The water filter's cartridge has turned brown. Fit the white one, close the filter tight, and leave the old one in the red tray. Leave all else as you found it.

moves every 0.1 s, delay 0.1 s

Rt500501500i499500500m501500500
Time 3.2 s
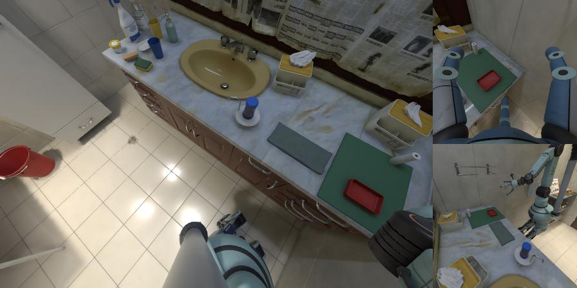C568 R627584239591541506491534406142t500418647i571541647m429541647e529500184

R496502506501502501500t500512500i490494500m510494500
R490505516503504504500
R482508527504507507500t500511500i491495500m509495500
R476510536505510509500t500507499i491495499m509495499
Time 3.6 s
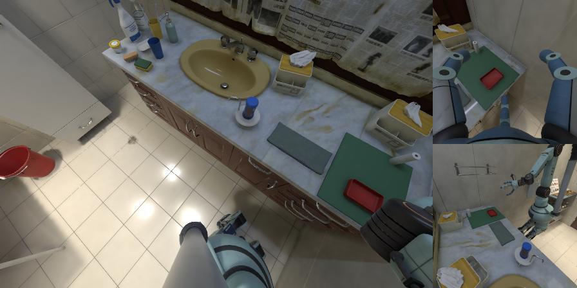C568 R624585244589545504485537408126t500429647i562535647m439535647e531501185

R473512541506512510500t500506500i491495500m509495500
R472513542507512510500t500505500i491495500m509495500
R472512541507511510500t500506500i490494500m510494500
R472512541507511510500t500507500i490494500m510494500
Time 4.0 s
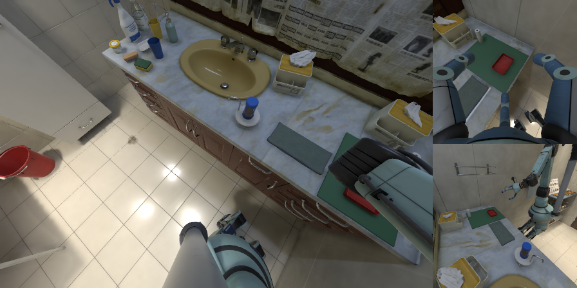C568 R611591261582557493464541416107t500436647i552530647m448530647e540502197

R472512542507512510500t500508500i490494500m510494500
R472513542507512511500t500508500i496498500m504498500
R473513541507511511500t500508500i496498500m504498500
R473512541507511510500t500508500
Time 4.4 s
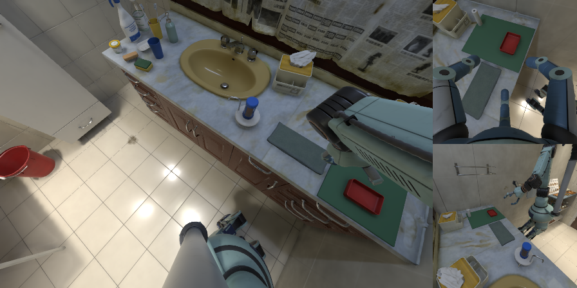C568 R598597279570570486443542429086t500446647i543525647m457525647e543505213

R473512541507512510500t500501500i493496499m507496499
R472513541508512510500t500515498i477487494m523487494
R473512541508511510500t500507499i492495499m508495499
R473512541507511511500t500501500i506503501m494503501
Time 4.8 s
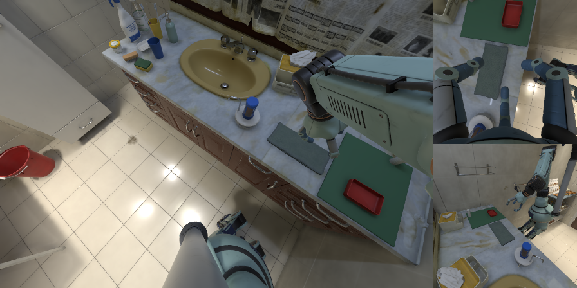C568 R586602296556581483426539445060t500456646i530518645m470517645e543511228

R473513541507511511500
R473513541507511510500
R473512541508512510500
R472512541508512510500
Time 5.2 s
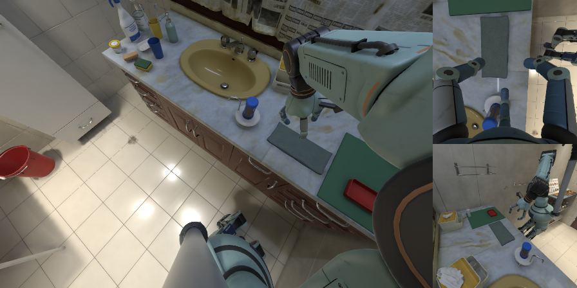C568 R573608315539591484412531463077t500453647i540523647m460523647e543519242

R473513540507511510500
R473513540507511511500
R474513540508512511500
R474513540508512510500
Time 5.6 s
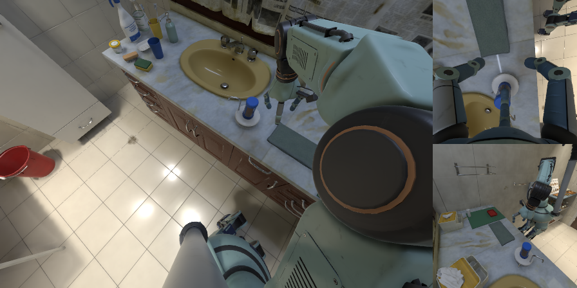C568 R561614332522597488404520482078t500453647i541523647m459523647e542530255

R473513540507512510500
R473513541508512510500
R477512536507510509500
R482509528506508507500
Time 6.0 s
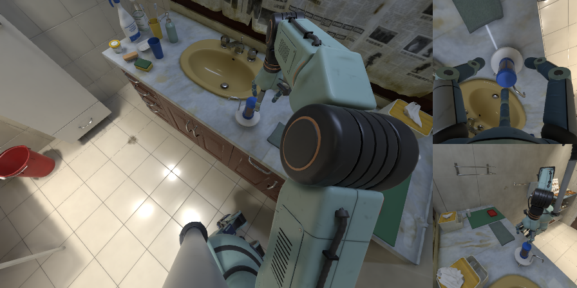C568 R548619350506600496400506502078t500453647i541523647m459523647e540543266

R489505517504516504500
R496502507502529502500
R500500501501539501500
R501500500500545500500
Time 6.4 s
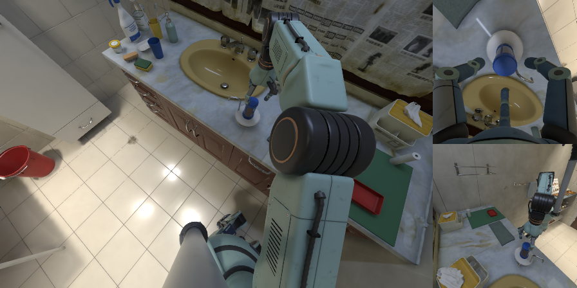C568 R544621356500600500406500534078t500453647i541523647m459523647e538550270

R500500500500548500500
R500500500500548500500
R500500500499548500500
R501500500499548500500
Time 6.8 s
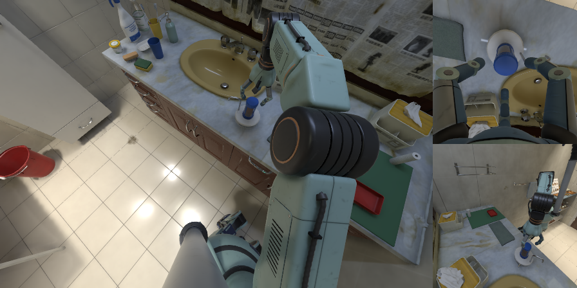C568 R544621357500600500459500591078t500453647i541523647m459523647e539550270

R500500500500548500500
R500500500500549500500
R500500500499548500500
R500500500499548500500
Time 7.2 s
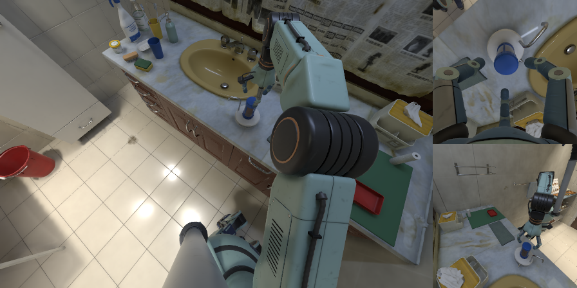C568 R544621357500600500522500598078t500453647i541523647m459523647e539550270

R500500500500549500500
R500500500500549500500
R500500500500543500500
R500500500499537500500
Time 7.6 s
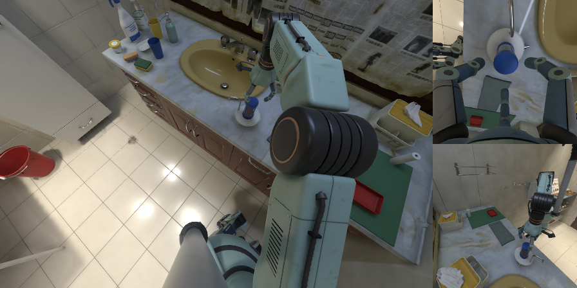C568 R544621357500600500581500559078t500453647i541523647m459523647e539550270

R500500500499525500500
R500500500500512500500
hold
hold
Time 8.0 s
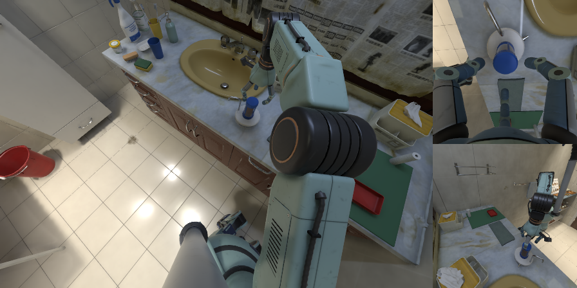C568 R544621356500600500595500531078t500453647i541523647m459523647e539550270

hold
R500509501t500501500i498499500m502499500
R500518501t500506499i492496499m508496499
R500522501t500501500i499500500m501500500
R500520501t500509499i490494498m510494498
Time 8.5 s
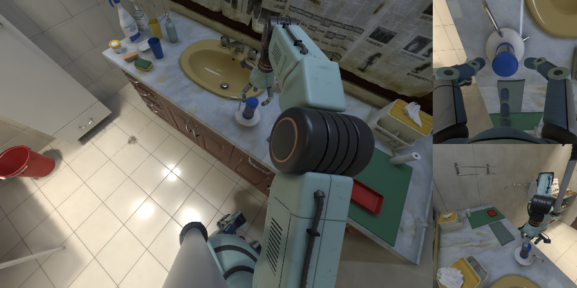C568 R544625357500600500595500532074t500454647i539522647m461522647e539551271

R500516501t500504500i498499500m502499500
R500512501t500513498i484491496m516491496
R500507500t500500501i502501501m499501501
Rt500498501
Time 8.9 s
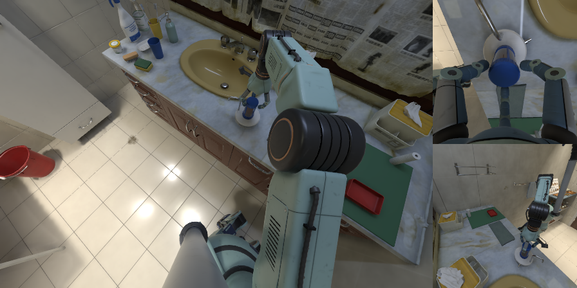C568 R544632357500600500595500532058t500462646i532518646m468518646e539554272

Rm493504502
Rt500504500i497498501m503498501
Ri496498500m504497500
Rt500505500i496497500
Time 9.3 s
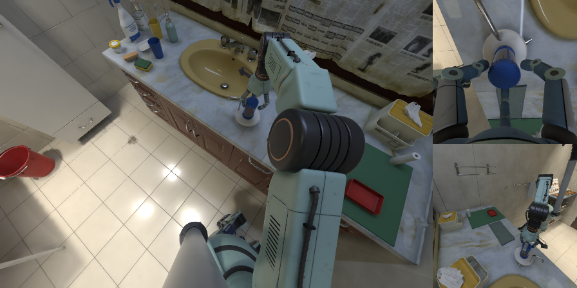C568 R544633357500600500595500532062t500461647i534520647m466520647e539554272

Rt500501500i495497500m505497500
Rm505497500
R500500500i499500500m502499500
Rt500515495i483490493m516491493
Rt500529489i468481482m532482482
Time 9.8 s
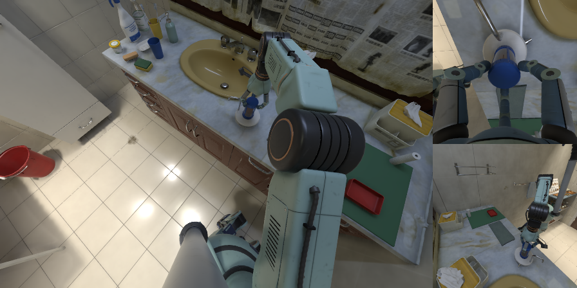C568 R544633357500600500595500532053t500464647i530517647m472516647e539554272

Rt500538481i457475469m542476469
R500500500500495500500t500536482i459475471m541477471
R500500500500488500500
R500501500500481500500
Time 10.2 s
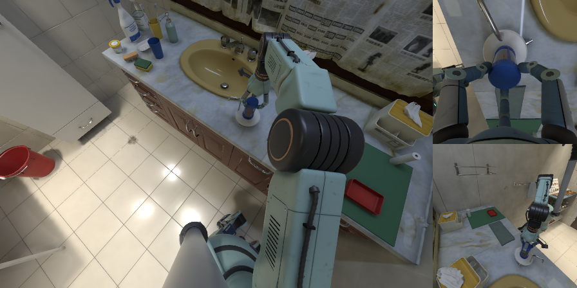C568 R544633357500600500593500537048t500467646i527518646m472514646e539554272

R500501500500475500500i461473472
R500501500501468500500
R500501500501461500500
R501501500500455500500
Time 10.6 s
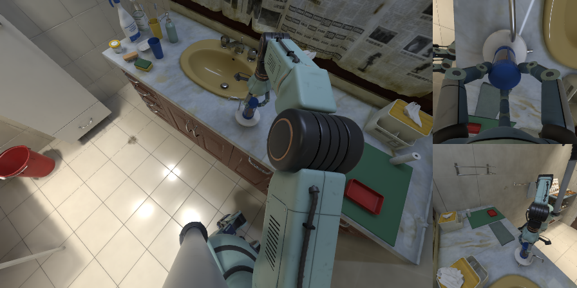C568 R544633357500600500570500571048t500467646i527518646m473515646e539554272

R500501500500451500500
R500501500501448500500
R500501499501448500500t500534483i461473471m541478471
R500501499500447500500
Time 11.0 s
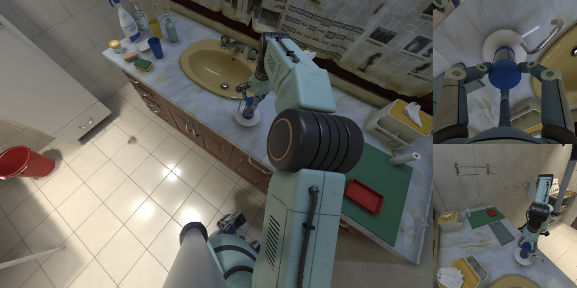C568 R544633357500600500504500600048t500468645i527518646m473516646e539554272

R501501500500448500500
R501501499500449501500
R501501499500449500500
R500501499500448500500
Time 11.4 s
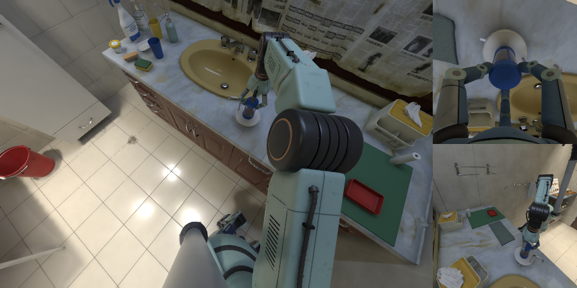C568 R544633357500600500433500574048t500468645i528518646m474516646e539554272

R500501499500448500500
R501501499500448501500
R501501499500448501500
R501501499500448500500
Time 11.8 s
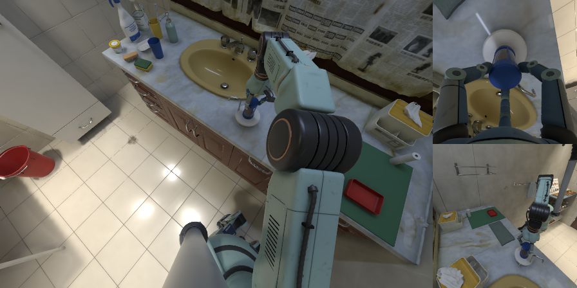C568 R544633358500600500400500505048t500468645i528518646m474516646e539554272

R501501499501448500500
R502501499500448500500
R502501499500450500500
R502501499500456501500t500533484i460472471m541476471
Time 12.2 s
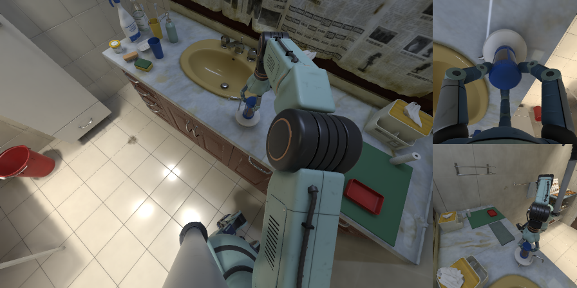C568 R543633357501600500426500433048t500468645i528518646m474516646e539554272

R502501499500465501500t500526489i468478481m533481481
R502501499500480500500t500509497i488491496m513493496
R502501500500493500500t500499500i501500500m500501500
R502502500t500497500i503502500m498502500
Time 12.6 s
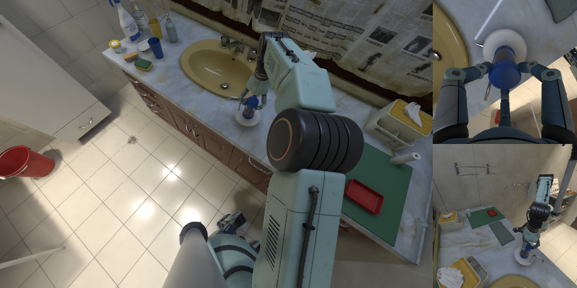C568 R543633357500600500460500408049t500467645i528518646m472516646e539554272

R502502500t500496500i504502500m497503500
Rt500494501i506502500m494504500
Ri505501500m494503500
Rt500497501i503500500
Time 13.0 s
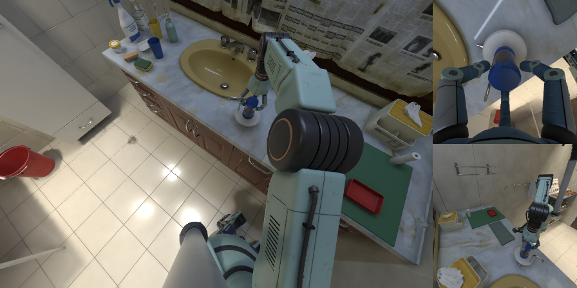C568 R544633357500600500460500408060t500462646i533520646m468520647e539554272

Rm499500500
hold
hold
R500500500500516500500
R500500500500534500500
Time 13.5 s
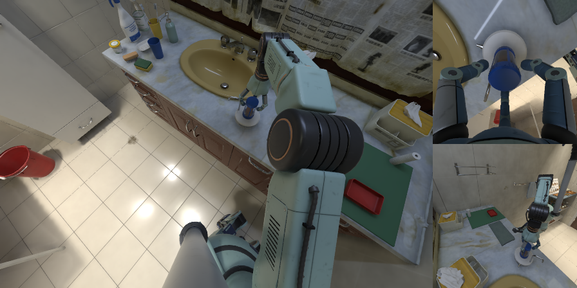C568 R544633357500600500457500410064t500460647i535520646m465520646e539554272

R500499500500546500500
R500499500499552500500
R500500500499555500500
R500500500499555500500
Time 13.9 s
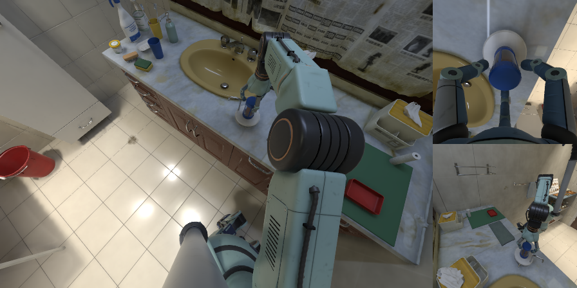C568 R544633357500600500409500459064t500460647i535520646m465520646e539554272

R500500500499555500500
R500500500500555499500
R500500500500555499500
R500499500499555500500
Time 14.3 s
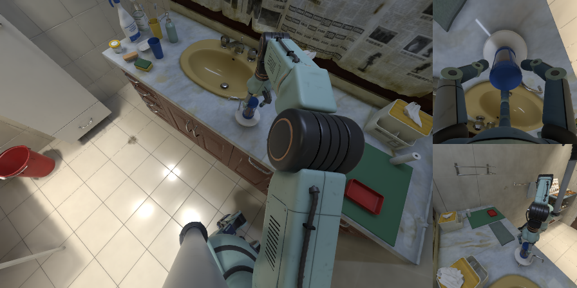C568 R544633357500600500408500540064t500460647i535520646m465520646e539554272

R500500500499556500500
R500500500500555500500
R500500500500555500500
R500500500500555500500
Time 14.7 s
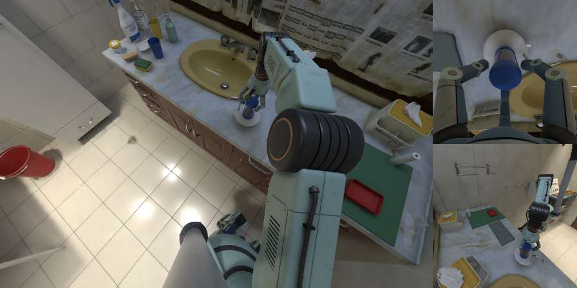C568 R544633357500600500469500595064t500460647i535520646m465520646e539554272

R500500500500555500500
R500499500499555500500
R500499500499555500500
R500500500500555500500
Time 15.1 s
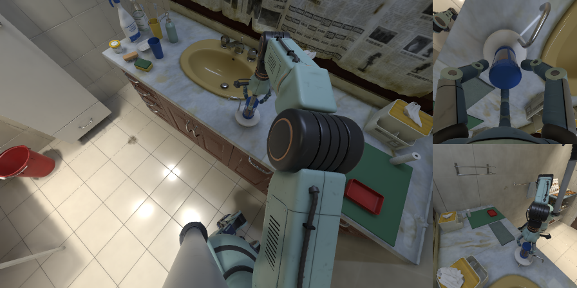C568 R544633357500600500549500587064t500460647i535520646m465520646e539554272

R500500500500555500500
R500500500500555500500
R500500500500555500500
R500500500499555500500
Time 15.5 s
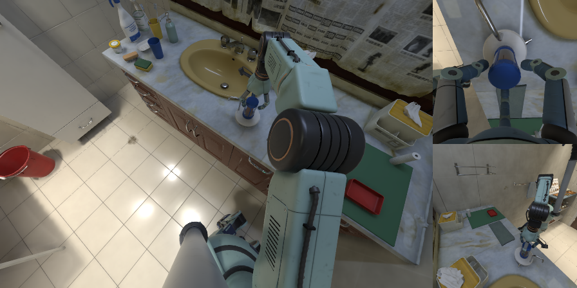C568 R544633357500600500598500522064t500460647i535520646m465520646e539553272

R500500500499555500500
R500500500500555500500
R500499500500555499500
R500499500499553500500t500505500i496498500m504497500
